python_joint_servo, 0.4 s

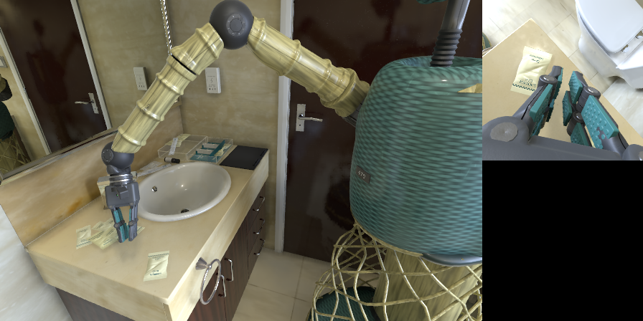R joints 125 -3 0 82 -141 49 -115, 872 -82 119, 0 45 -89, 100 0 -1, 13. Torso joints 635. Base. Camera 633 553 634, -15 -88 -45, -98 18 -4
arm.servo_j([2.181, -0.054, 0.002, 1.426, -2.457, 0.862, -2.004])
arm.gripper.move(0.013)
torso.move(0.635)
base.move(0.000, 0.000, 0.000)

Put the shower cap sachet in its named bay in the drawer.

arm.servo_j([2.179, -0.052, 0.012, 1.448, -2.448, 0.844, -2.015])
arm.gripper.move(0.053)
